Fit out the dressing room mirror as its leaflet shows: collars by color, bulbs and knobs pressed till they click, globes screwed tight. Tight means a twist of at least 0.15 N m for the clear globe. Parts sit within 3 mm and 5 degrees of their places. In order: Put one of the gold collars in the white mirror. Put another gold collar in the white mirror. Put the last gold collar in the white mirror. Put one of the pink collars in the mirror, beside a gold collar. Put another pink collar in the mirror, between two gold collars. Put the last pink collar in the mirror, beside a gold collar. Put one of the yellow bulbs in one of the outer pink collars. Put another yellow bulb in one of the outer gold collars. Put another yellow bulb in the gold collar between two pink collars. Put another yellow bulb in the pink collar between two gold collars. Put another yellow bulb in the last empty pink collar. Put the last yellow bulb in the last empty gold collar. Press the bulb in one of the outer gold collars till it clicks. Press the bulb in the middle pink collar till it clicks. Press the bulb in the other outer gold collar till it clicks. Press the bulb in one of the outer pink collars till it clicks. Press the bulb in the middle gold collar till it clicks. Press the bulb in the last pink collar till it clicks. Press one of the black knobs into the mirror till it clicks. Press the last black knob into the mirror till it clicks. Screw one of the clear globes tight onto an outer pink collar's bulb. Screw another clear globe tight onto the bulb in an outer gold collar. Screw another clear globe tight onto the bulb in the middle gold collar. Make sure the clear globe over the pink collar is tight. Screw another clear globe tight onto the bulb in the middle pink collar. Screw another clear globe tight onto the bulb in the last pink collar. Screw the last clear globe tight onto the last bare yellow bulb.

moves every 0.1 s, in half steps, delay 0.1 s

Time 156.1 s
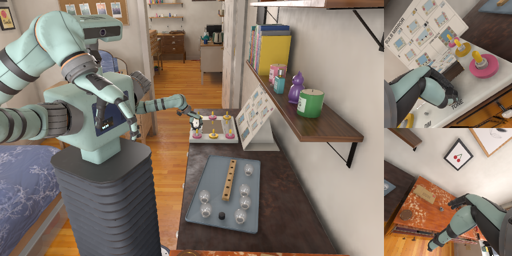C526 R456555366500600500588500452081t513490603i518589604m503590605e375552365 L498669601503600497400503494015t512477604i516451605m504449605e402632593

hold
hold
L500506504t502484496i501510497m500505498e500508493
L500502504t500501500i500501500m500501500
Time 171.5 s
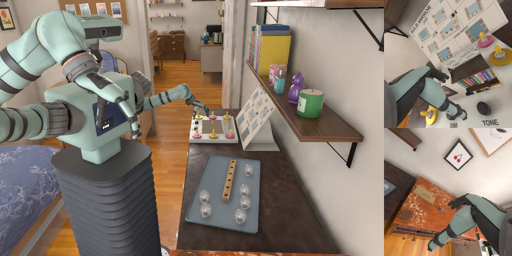C526 R456555366500600500588500452081t513490603i518589604m503590605e375552365 L505654610505600500406505466078t512506604i518416606m504416605e411631598

L553496380499516502500e567522495
L553496380500518500500e575520493
L552496381500520500500e583520489
L552496381499520502500e590520481
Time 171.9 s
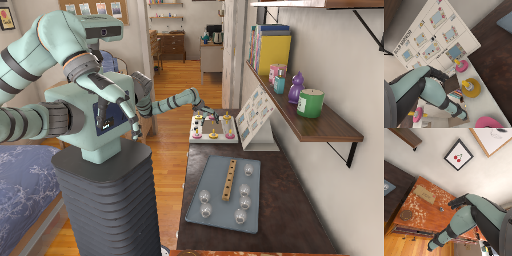C526 R456555366500600500588500452081t513490603i518589604m503590605e375552365 L519653580504600500402504479080t512507604i518415605m503414605e426636597

L552496381499520502500
L551496379499520502500
L550498380499520502500
L552496381499520502500
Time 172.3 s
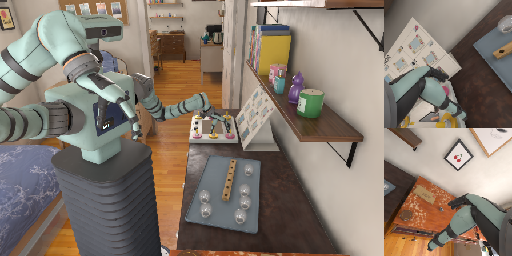C526 R456555366500600500588500452081t513490603i518589604m503590605e375552365 L530653553502600500400502494080t512507604i518415605m503414605e447640591

L552496381499520502500
L550498380499520502500e584510423
L550498380498518499500
L551496379498516499500
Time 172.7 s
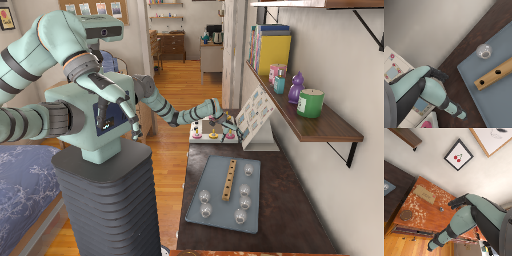C526 R456555366500600500588500452081t513490603i518589604m503590605e375552365 L542653527501600500400501509080t512507604i518415605m503414605e467642577

L550498380497516501500
L547500390497514501500
L541504403498512499500
L531508429498508499500
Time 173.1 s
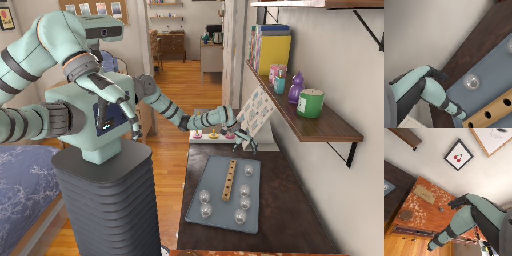C526 R456555366500600500588500452081t513490603i518589604m503590605e375552365 L553654501500600500402500519080t512507604i518414605m503414605e483640558

L517510459498506499500
L506506483
hold
hold
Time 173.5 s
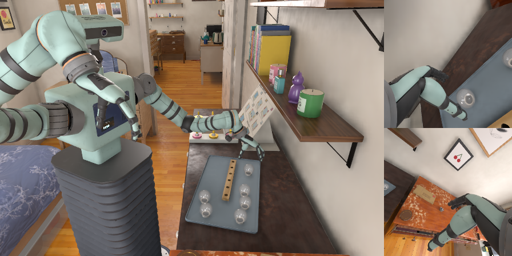C526 R456555366500600500588500452081t513490603i518589604m503590605e375552365 L557655493500600500403500523080t512507604i518414605m503414605e487638550

hold
hold
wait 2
L496498502
hold
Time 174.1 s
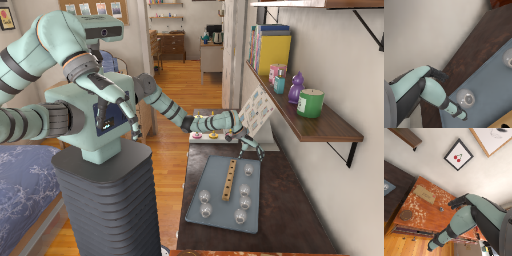C526 R456555366500600500588500452081t513490603i518589604m503590605e375552365 L557656493500600500403500523080t512507604i518414605m503414605e487638550

hold
hold
L499516502t500495500i500503500m500505500
L499536502
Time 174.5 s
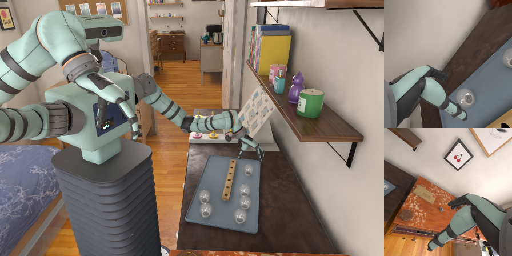C526 R456555366500600500588500452081t513490603i518589604m503590605e375552365 L556656493501600500403501523080t512507604i518415605m503414605e487638550

L499546502i500503500m500505500
L499546502t500496500i500503500m500505500
L499538502t500495500i500504500m500505500
L499524502t500495500m500505500
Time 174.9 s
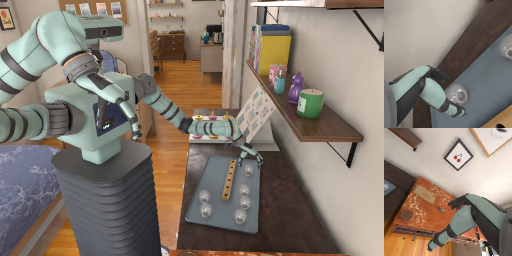C526 R456555366500600500588500452081t513490603i518589604m503590605e375552365 L557667493500600500403500523068t513501605i518419606m503421605e484640551

Lt500496500i500503500m500505500
L499500502t500496500i500503500m500505500
Lt500495500i500503500m500505500
Li500503500m500505500
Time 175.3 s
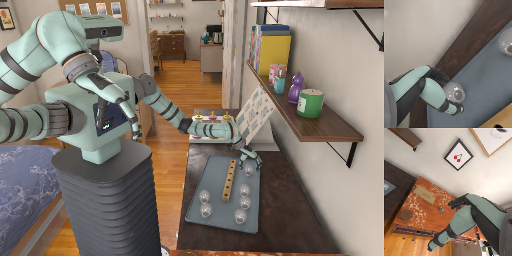C526 R456555366500600500588500452081t513490603i518589604m503590605e375552365 L557669493500600500403500523058t513496605i518423606m503427605e483641551

Lt500496500i500503500m500505500
Lt500496500i500503500m500505500
Lt500496500i500503500m500505500
Lt500496500i500503500m500505500
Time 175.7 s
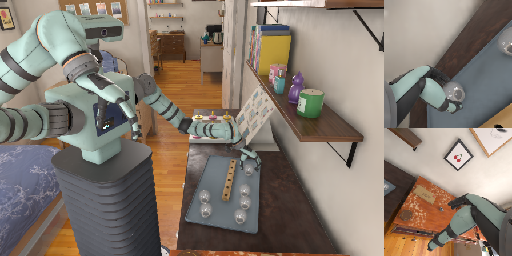C526 R456555366500600500588500452081t513490603i518589604m503590605e375552365 L557669493500600500403500523049t513491605i517427606m504433605e483641552

Lt500496500i500503500m500505500
Lt500501500i500504500m500500499
Li500504500m500499500
Li500504500
Li500505500
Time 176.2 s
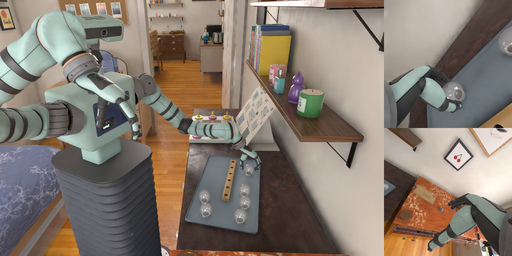C526 R456555366500600500588500452081t513490603i518589604m503590605e375552365 L557669493500600500403500523046t513491605i517431606m503434605e483641552

Li500505500
Li500505500
Lt500497500i500502500m500501500
Lt500492499i500503499m500503499
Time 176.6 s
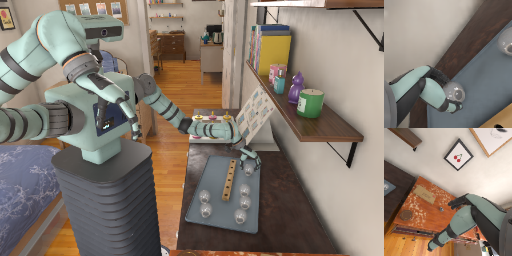C526 R456555366500600500588500452081t513490603i518589604m503590605e375552365 L557669493500600500403500523045t513492605i517436606m503434606e483641552

Lt501487499i500505499m500504499
Li500507499
Lt501488499i500509498m500505499
hold
L497494501
L497480501
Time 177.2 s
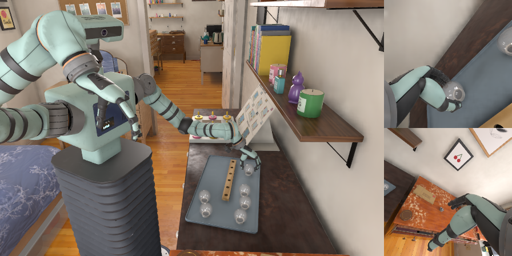C526 R456555366500600500588500452081t513490603i518589604m503590605e375552365 L557669493500600500403500523041t513489604i518436605m503436605e483641552

L498460503
L498434515
L496416533
L491422563
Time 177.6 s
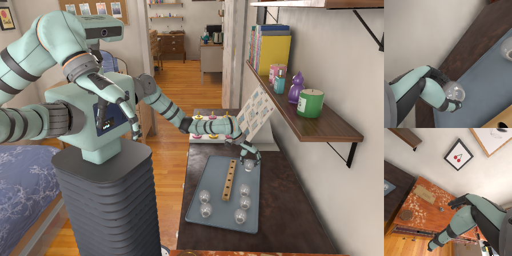C526 R456555366500600500588500452081t513490603i518589604m503590605e375552365 L556663494501600500403501523041t513489605i518436605m503436605e485640552

L488438594
L485460614
L485480621501502503500
L485490623
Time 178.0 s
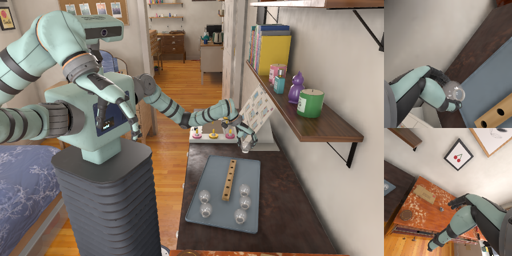C526 R456555366500600500588500452081t513490603i518589604m503590605e375552365 L554648512501600500403501523041t513489605i518436605m503436605e483637564

L484494622
L484494622
L484494622500502500500
L482494621
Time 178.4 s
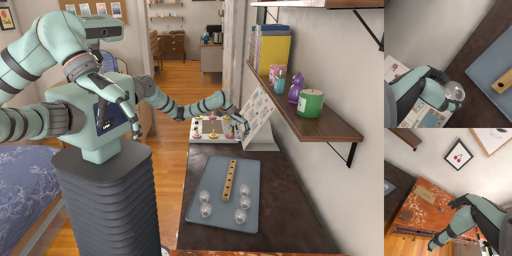C526 R456555366500600500588500452081t513490603i518589604m503590605e375552365 L551647536500600500403500524041t513489605i518436605m503436605e473635582

L483496620
L485496609e461488535
L488494594e471492524
L490496567
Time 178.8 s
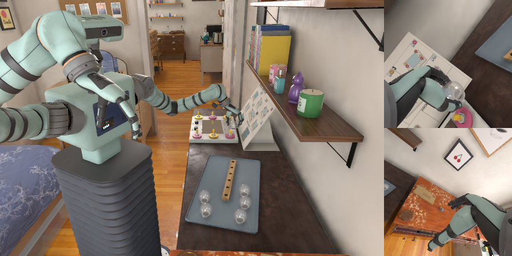C526 R456555366500600500588500452081t513490603i518589604m503590605e375552365 L548646565500600499403501525041t513489605i518436605m503436605e462632593

L494498543
L496496521503500499500
hold
hold
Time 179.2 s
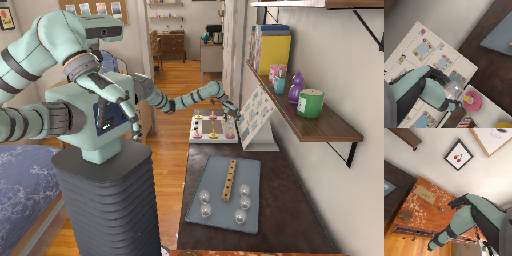C526 R456555366500600500588500452081t513490603i518589604m503590605e375552365 L547646576500600499403500525041t513489605i518436605m503436605e459630596

hold
hold
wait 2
L497496498
hold
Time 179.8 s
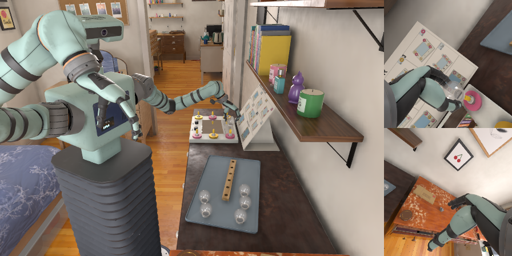C526 R456555366500600500588500452081t513490603i518589604m503590605e375552365 L547646576500600500403500525041t513489605i518436605m503436605e459630596

hold
hold
L499516502
L499538502
L499550502502500501500
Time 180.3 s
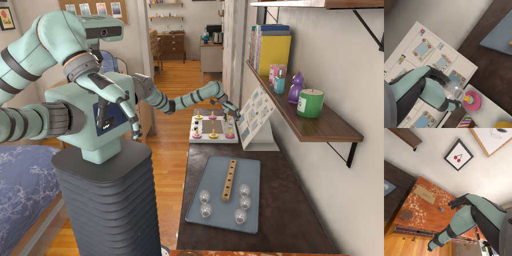C526 R456555366500600500588500452081t513490603i518589604m503590605e375552365 L547646576500600500403500525041t513489605i518436605m503436605e458631595

L499554502
L497542501
L497526501500504500500
L497512501500528500500e504502498
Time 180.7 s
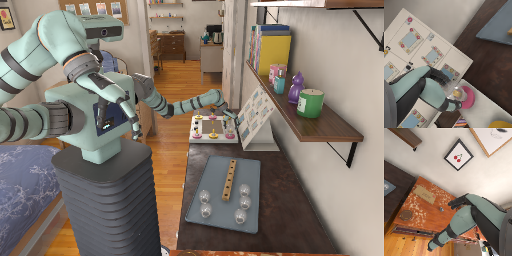C526 R456555366500600500588500452081t513490603i518589604m503590605e375552365 L547658576499600501403499525041t513489605i518436605m503436605e456636592

L497502498500554500500e514488504
L497500498500578500500
L497500501500594500500e545468507
L497500501500600500500t503488499m501503500
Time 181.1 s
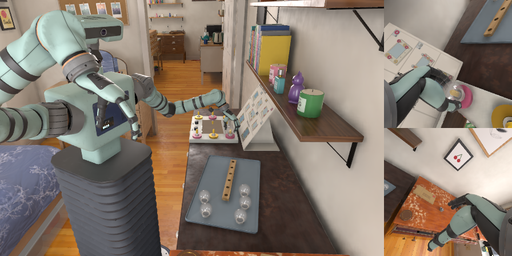C526 R456555366500600500588500452081t513490603i518589604m503590605e375552365 L547660576500600501419499559041t512489604i518436605m503436605e459633593

L496500500500598500500
L496498500500584500500
L496498502500566500500
L496498502500540500500
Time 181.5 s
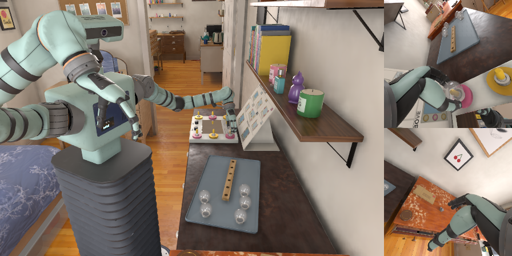C526 R456555366500600500588500452081t513490603i518589604m503590605e375552365 L546660576501600501476499597041t513490605i518436605m504436605e472625593

hold
hold
Lt501491499i499506499m500502499
L497498501t500497500i500502500m500501500
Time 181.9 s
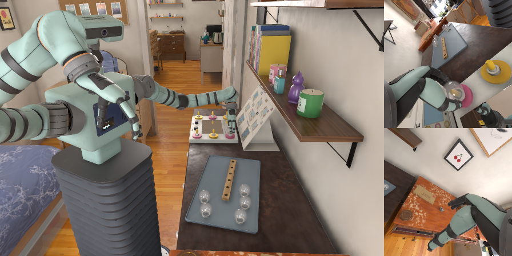C526 R456555366500600500588500452081t513490603i518589604m503590605e375552365 L546660576501600501494500600041t513489605i518436605m504436605e476622592

L497496501t500501500i500499500m500499500
L497492501t500501500m500499500
L497482505499494502500t500502500i500498500m500498500
L496474510498486503500t501503500i500498500m500498500e494496506
L493476519499484502500t500506500i500494500m500493500
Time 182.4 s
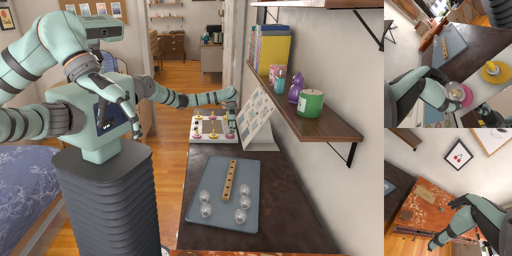C526 R456555366500600500588500452081t513490603i518589604m503590605e375552365 L546659576500600500492500600045t513491605i518433605m503434605e476621592

L488484526500484500500t500504500i500494500m500492500
L477490518500484500500i500494500m500493499
L461494509500484500500
L459498509500484500500m501500499
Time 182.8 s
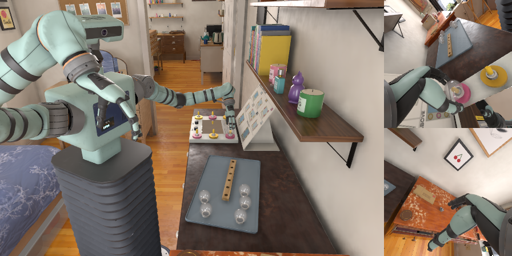C526 R456555366500600500588500452081t513490603i518589604m503590605e375552365 L544655580500600500479500598059t513495605i518425605m503423606e471621596

L464498512500484500500i500501500m501503500
L475498520500484500500i500502500m501506500
L488498526500484500500t500499500m500509500
L505498529500484500500m499511500
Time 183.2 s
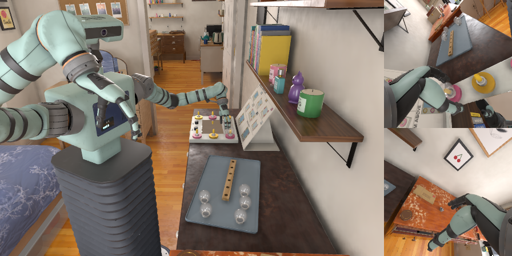C526 R456555366500600500588500452081t513490603i518589604m503590605e375552365 L537655582500600500467500595062t513496605i518425605m505418605e461624600

L519500529500482500500m497512500
L528502523502482501500m497507500
L533500516502482501500m498502500
L531498503500482500500m499498501
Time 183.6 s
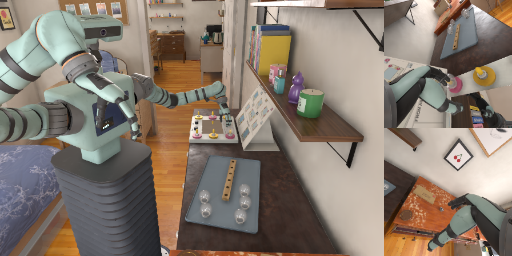C526 R456555366500600500588500452081t513490603i518589604m503590605e375552365 L540655588500600500456500590054t513495605i518427605m504430605e462623600

L526500493500484500500i499498500m500496501
L516500482501484498500i499495500
L508500472501482498500i500493500e496520488
L495500466500484500500
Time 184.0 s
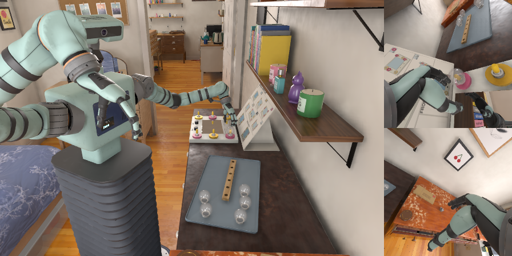C526 R456555366500600500588500452081t513490603i518589604m503590605e375552365 L546655587500600500445500583053t513495605i517432605m503427606e465623598

L484500461500486500500i501491500
L471498463500484500500i502496500
L464498467500484500500
L460498477500484500500i502501501
